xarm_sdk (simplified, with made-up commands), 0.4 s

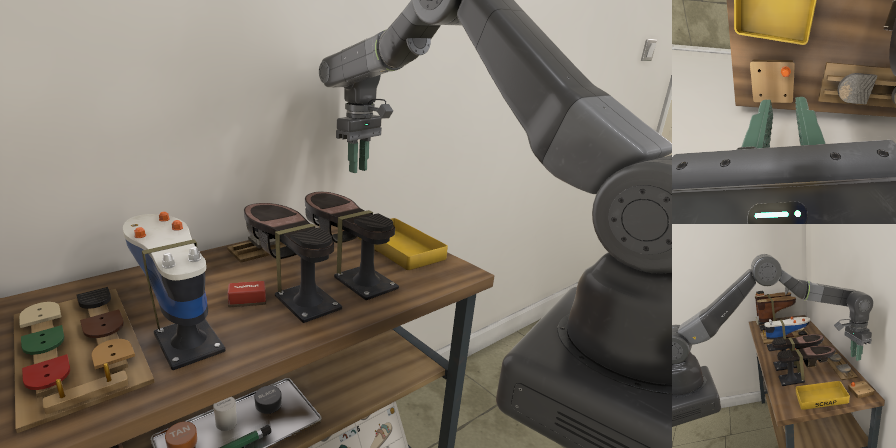R 718 -234 168, 0 0 -100, 4 100 0, 24. Base. Camera 7 589 452, 64 -67 -37, -72 -69 1
arm.set_servo_cartesian([718.4, -234.3, 168.2, 179.9, -0.2, 177.4])
arm.set_gripper_position(186)
base.move(0.0, 0.0, 0.0)

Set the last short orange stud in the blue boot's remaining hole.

arm.set_servo_cartesian([717.7, -233.4, 95.9, 180.1, -0.1, 195.1])
base.move(-0.1, -0.1, 0.0)
